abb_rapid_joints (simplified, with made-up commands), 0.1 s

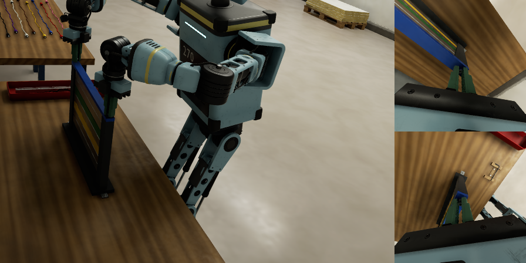R joints 119 37 -112 92 -75 79 104, 499 -211 324, -1 1 -100, -80 -60 0, 9. L joints 104 41 -90 93 92 -91 -99, 498 221 321, 0 0 -100, -48 88 0, 9. Torso joints 504. Base. Camera 889 1297 946, -49 -72 -49, -87 46 20
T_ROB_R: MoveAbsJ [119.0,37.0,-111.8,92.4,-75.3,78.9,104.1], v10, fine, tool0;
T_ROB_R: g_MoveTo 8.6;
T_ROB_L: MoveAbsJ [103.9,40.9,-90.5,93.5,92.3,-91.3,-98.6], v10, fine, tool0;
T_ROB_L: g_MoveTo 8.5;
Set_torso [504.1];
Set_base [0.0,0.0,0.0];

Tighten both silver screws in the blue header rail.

T_ROB_R: MoveAbsJ [120.8,36.7,-113.3,92.7,-74.4,78.5,129.7], v80, fine, tool0;
T_ROB_R: g_MoveTo 0.0;
T_ROB_L: MoveAbsJ [104.7,41.1,-90.4,93.8,92.6,-91.5,-126.5], v40, fine, tool0;
T_ROB_L: g_MoveTo 0.0;
Set_torso [502.6];
Set_base [0.1,0.1,0.0];
